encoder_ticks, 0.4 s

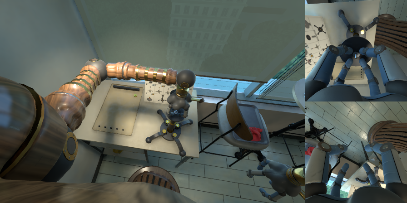R joints 107 88 -129 134 59 -65 -55, 304 -500 1128, 0 0 -100, 0 100 0, 80, tips 0 -50 179, 50 0 179, 0 50 179, -50 0 179. L joints 31 67 -97 118 66 -95 139, 514 4 1204, 0 0 -100, -62 -79 0, 37, tips 0 28 179, 29 0 178, 0 -28 178, -28 0 179. Torso joints 670. Base. Camera 102 18 1902, 52 17 -84, 31 -95 0
3266,3049,584,3575,2723,1309,1421,80,0,-50,179,50,0,179,0,50,179,-50,0,179,2402,2809,948,3391,2803,968,3633,37,0,28,179,29,0,178,0,-28,178,-28,0,179,670,0,0,2048

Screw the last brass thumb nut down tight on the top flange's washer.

3266,3049,585,3577,2723,1307,1422,79,0,-50,179,50,0,179,0,50,179,-50,0,179,2442,2847,980,3407,2851,955,3571,37,0,28,178,29,0,179,0,-28,178,-28,0,179,670,0,0,2048
